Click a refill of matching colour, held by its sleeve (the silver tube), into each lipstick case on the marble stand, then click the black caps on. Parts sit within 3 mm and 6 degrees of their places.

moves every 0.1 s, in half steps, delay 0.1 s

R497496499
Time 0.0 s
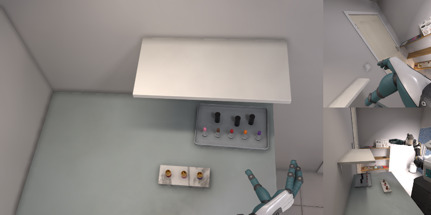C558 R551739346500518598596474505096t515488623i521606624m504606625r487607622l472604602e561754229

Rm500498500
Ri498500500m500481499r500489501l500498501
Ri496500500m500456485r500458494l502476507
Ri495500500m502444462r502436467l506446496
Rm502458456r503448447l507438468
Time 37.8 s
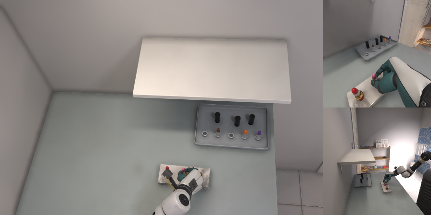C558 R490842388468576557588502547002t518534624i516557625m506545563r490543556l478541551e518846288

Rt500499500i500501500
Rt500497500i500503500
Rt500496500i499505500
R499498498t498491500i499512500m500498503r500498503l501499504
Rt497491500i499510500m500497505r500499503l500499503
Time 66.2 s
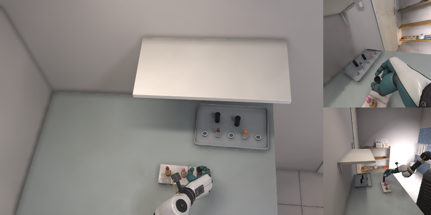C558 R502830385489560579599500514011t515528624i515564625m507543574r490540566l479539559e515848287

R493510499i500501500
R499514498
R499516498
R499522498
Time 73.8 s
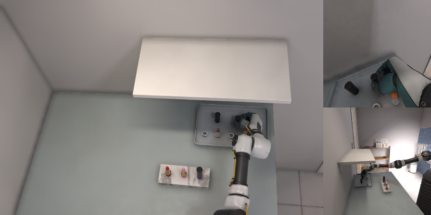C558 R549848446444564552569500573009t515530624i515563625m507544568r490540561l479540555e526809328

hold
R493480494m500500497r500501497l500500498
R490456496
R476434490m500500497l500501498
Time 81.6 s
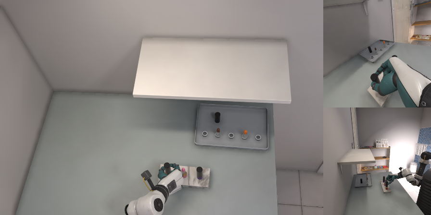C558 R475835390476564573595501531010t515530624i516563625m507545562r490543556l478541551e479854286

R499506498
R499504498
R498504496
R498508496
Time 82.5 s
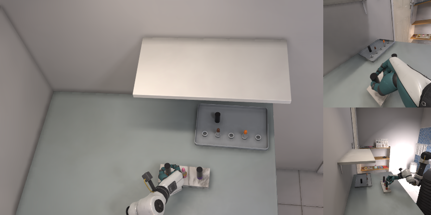C558 R475837390475564573595501531009t517530624i516563625m507545562r490543556l478541551e480854285

R497496499
R497490499
R497484499
R498480496
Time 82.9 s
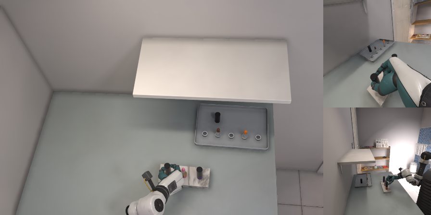C558 R475836390475564573595501531010t515530624i516563625m507545562r490543556l478541551e479854286

R498482496
hold
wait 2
R498500496
R497504497
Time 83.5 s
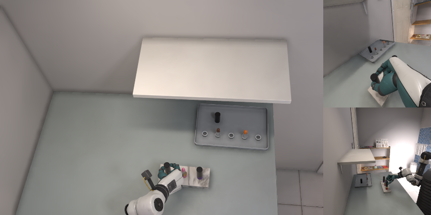C558 R475834390475564573595502531010t515530624i516563625m507545562r490543556l478541551e479854287

R497508497
R499508498
R499506498
R499504498
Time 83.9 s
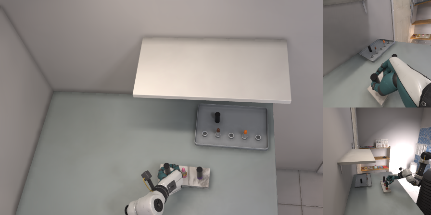C558 R475836390475564573595502531010t515530624i516563625m507545562r490543556l478541551e479854286

R498504496
R498506496t502511498i501489497
hold
hold
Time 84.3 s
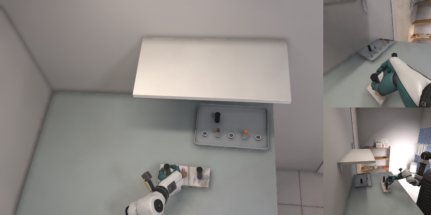C558 R475838390475564573595502531010t515529624i516563625m507545562r490543556l478541551e479855285

hold
hold
Rt501505499i501494499
Rt499500500i500499500
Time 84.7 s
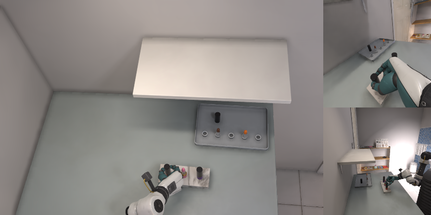C558 R475838390475564573595501531010t516530624i515563625m507545562r490543556l478541551e479855285

Rt500498500i500502500
Rt500496500i500504500
Rt500493500i500508500m500500502r500499502l500499502
Rm500499507r500496503l501497503
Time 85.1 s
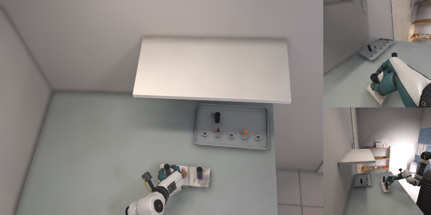C558 R475838390475564573595502531016t515526625i515568625m507545563r490543556l478541551e479855285

Ri500504500m500498508r500499505l500498505
Rm500499507r500499503l500499503
Rm499500505r500501505l500500502
Rr500499505l501500502
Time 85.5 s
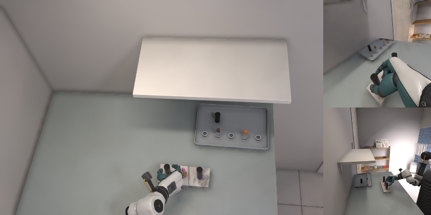C558 R475838390475564573595502531021t515522625i515572626m507543572r490541561l478539556e479855285

Rm500500502r500499505
Rm500500502r500500502
Rr500500501l500500502
hold
R499490498l500500502
R499482498500496500500
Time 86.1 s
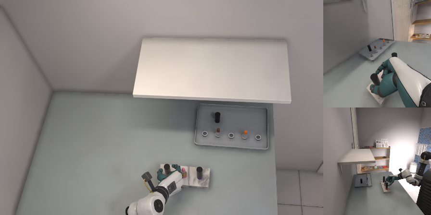C558 R475838390475564573595502531022t515521625i515572626m506543574r490540566l479539559e479855285

R499470498502492499500t500506500i500495500
R501462497501488497500
R498462494501488497500i500494500
R491472493499488498500t500503499i500496499m500501500
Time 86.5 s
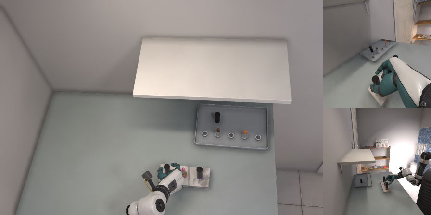C558 R475832390472564572593501536015t515526625i515568626m506543574r490540566l479539559e481854288

R483486490500488500500t500507498i500492498m500500498r500500498l500500498
R481496491500490500500t500502499i500497499m500501500r499500500l501500500
R485504491502494499500t500505499i500495499m500500499r500500499l500500499
R491510495t501507498i501493498m500500497r500500497l501501498
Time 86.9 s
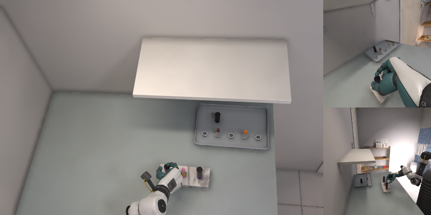C558 R472830388467564569590500543007t515531623i516562624m506544573r490540565l479539559e480854286

R497514497500498500500t501508498i501492498r500500497l501500497
R499514498t499495502i499505502m500500502r500500502l500500502
R501516497i499509503m500500502r500500502l500500502
R498522496t499492502i498512503m500500502r500500502l500500502
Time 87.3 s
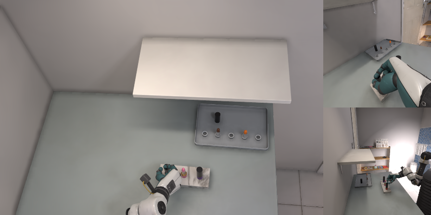C558 R471832388466563570590500544001t516534623i517556623m506543572r490540564l479539558e481855284

R499528498i497513503m500500501r500500501l500500501
R498530501i497515503
R499530503i496518504
Ri496519504
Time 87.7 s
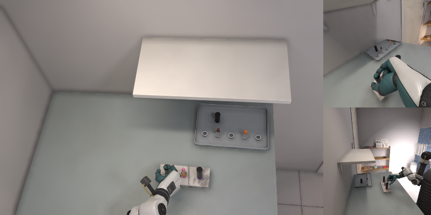C558 R471833388466562571590499544007t515529624i518557623m506543574r490540566l479539560e482855283

Ri495520504
Ri495522504
Ri494523504
R499528503i494524504
R501520502i493525503
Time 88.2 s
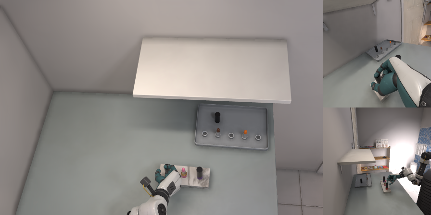C558 R471833387466561571590498544008t515529624i517559624m506543574r490540566l479539560e481855283

R501508502i493526503
R502496504i492527502
R503484501i491527502
R507476491
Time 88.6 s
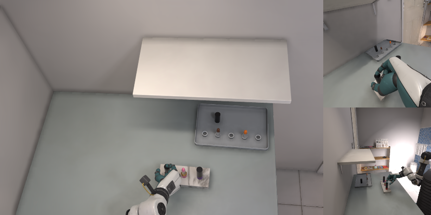C558 R471832388466564569590500544019t515528624i513580627m506543574r490540566l479539560e480855285

R509468481i498498500
R505474481i502484500
Ri502482499
Ri502487499
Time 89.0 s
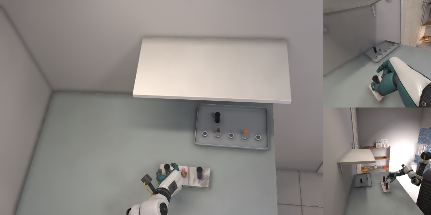C558 R473828385466564569590500544015t515528624i514573627m506543574r490540566l479539560e480854286

Ri501492498
hold
R511494506t500494500i500504499
R530492524
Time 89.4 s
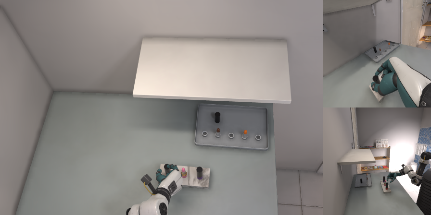C558 R473828386466564569590500544013t515527624i515567625m506543574r490540566l479539560e481854287

R553494549i500505500
R574498569
R584502578
R587504579
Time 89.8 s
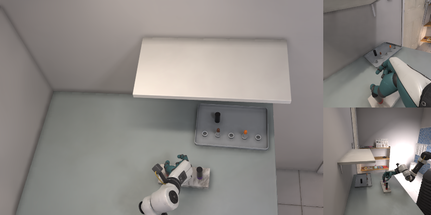C558 R486828398466564569590500544020t515522624i515571625m506543574r490540566l479539560e507847297

R587508579500498500500
R585512579
R588514581
R586516581
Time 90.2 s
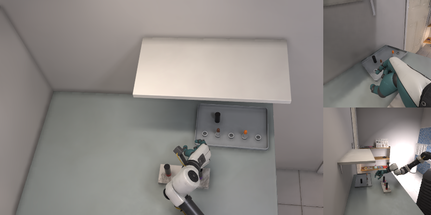C558 R503831414465564568589500545020t515522624i515571625m506543574r490540566l479539560e528833303

R586518581
R583520580
R584522582
R583526580
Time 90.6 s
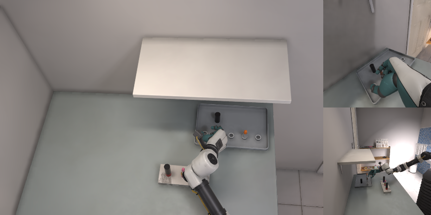C558 R520835431465564568589501545020t515522624i515571625m506543574r490540566l479539560e530827310

R570530570
R554530558
R531522539
R512510519
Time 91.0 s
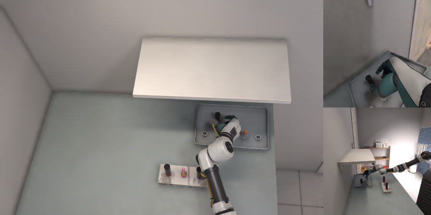C558 R532840443465564568589501545020t515522624i515572625m506543574r490540566l479539560e523825318

hold
hold
hold
hold
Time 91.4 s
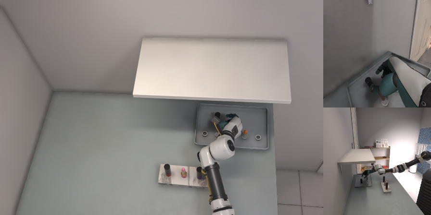C558 R532841444466564568589500545020t515522624i515572625m506543574r490540566l479539560e522825319

hold
R491512515
R483528531500502500500t500501500
R477534538t501505499i501495499m500500499r500500499l500500499
R480526530t501500500i500501500m500500501r499500500l501500500
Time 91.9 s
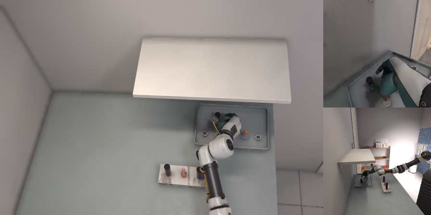C558 R530845448466564569590501544020t515523624i515571625m506543574r490540566l479539560e514825324

R488512514t500504500i500497500m500500499r500500499
R493512503t500507499i500494499m500500497r500501498l500500498
Rt500510498i501489498r500500497l500500497
Rt500500501i500499500m500500501r500500501l500500501
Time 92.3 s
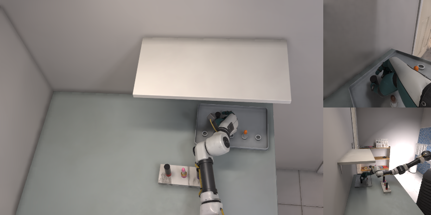C558 R529847451466564569590500544011t515529623i515566625m506543572r490541564l479539558e510823327

Rt500502500i500498500m500500501r500500501l500500501
Rt501506499i501494499m500501498r500501498l500501498
Rt501510498i501491498m500500497r500500497l501500497
Ri501491498m500500497r500500497l501501497
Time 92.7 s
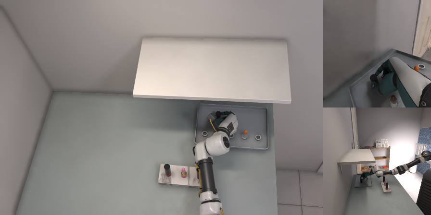C558 R529847451466564569590500544008t515531624i516564624m507544571r490541563l478540557e510823327

Rm500500497r500500497l501501498
Rt500509498i501491498m500500497l500501498
Rm500500497r500500497l500500498
Rt501510497m500500497r500501497l500500498
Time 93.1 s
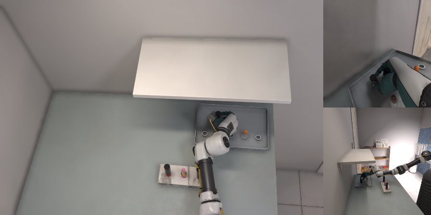C558 R529847451466564569590500544007t515531624i516563625m507544567r490541560l479541554e510823327

hold
R493504499t500505499i500495499m500500499r500500499
R497498499500500500500t500499500i500499500m500500502r500499502l500500501
R499496498499498498500t500497500i500503500
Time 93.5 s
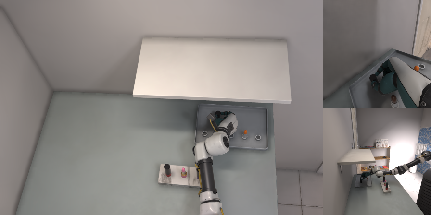C558 R529847451466564569590500544007t515532624i515563625m507544565r490541558l479540553e510823327

R499496498497498497500t500495500i500505500
R500498500492496497500t500492500i500507500m500500502r500500502l500500502
R498500501489494494500m500499503r500500503l501498503
R498498501486494493500m500500506r500500504
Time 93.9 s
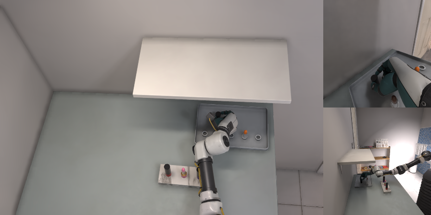C558 R529847451466567566589500546016t515525624i515569625m507543567r490540560l478540555e510822328

R497498499486494493500r500500504l501499503
R497498499489494494500m499501504r500500502
R497498499492496497500r500500502
R497498497495498498500l500500501
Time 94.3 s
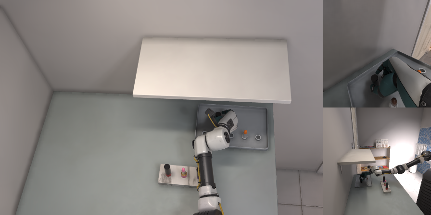C558 R529848452467573559587500549020t515522624i516571625m506543573r490540564l479539558e508819331

Rm500500501l500500501
Rl500500501
hold
Rr500500501
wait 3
R500494496
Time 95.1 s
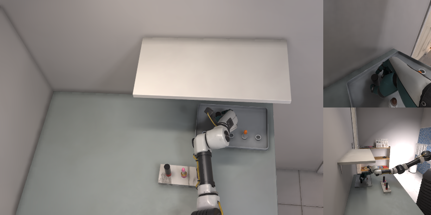C558 R529848452467575558587500550020t515522624i516571625m506543574r490540566l479539559e508819331

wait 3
Rt500504500i499496500
R498496494
hold
Rt500503500i500496500
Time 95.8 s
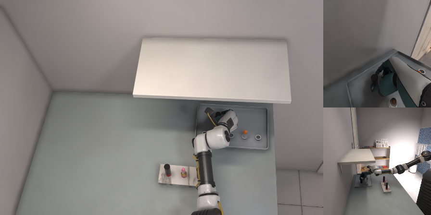C558 R529848451467575558587500550016t515525624i515568625m506543574r490540566l479539559e508819331

Rt500503500i500496500
Ri500496500
Rt500503500i500495500
Rt500503500
